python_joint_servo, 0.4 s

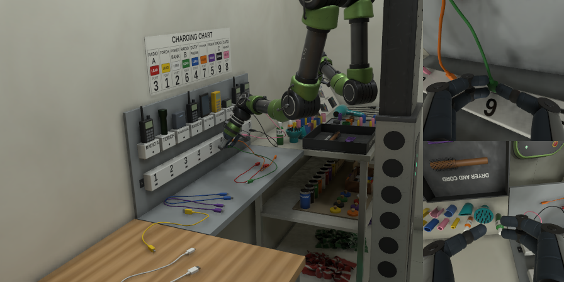R joints 44 -12 126 -20 -77 -131, 338 -490 218, 23 1 -97, 0 100 1, 21, tips 0 -19 129, 12 19 131, -12 19 131. L joints -35 12 76 -35 -76 -48, 574 -54 99, 46 -36 -81, 22 93 -29, 9, tips 0 12 127, 12 -15 130, -12 -13 132. Torso joints 816. Base. Camera -281 1555 646, 48 -83 -27, -87 -49 -6
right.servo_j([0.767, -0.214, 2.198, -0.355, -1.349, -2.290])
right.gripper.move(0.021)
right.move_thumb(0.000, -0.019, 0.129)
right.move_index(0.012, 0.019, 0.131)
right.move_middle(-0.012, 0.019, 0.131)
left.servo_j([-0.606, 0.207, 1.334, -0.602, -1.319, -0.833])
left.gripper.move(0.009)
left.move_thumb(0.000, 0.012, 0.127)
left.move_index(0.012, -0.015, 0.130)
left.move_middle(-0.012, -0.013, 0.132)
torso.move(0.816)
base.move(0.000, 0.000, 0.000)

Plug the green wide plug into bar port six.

right.servo_j([0.766, -0.213, 2.197, -0.356, -1.349, -2.289])
right.move_index(0.012, 0.019, 0.130)
left.servo_j([-0.592, 0.212, 1.328, -0.583, -1.300, -0.838])
left.gripper.move(0.000)
left.move_thumb(0.000, 0.002, 0.121)
left.move_index(0.012, -0.004, 0.125)
left.move_middle(-0.012, -0.001, 0.124)
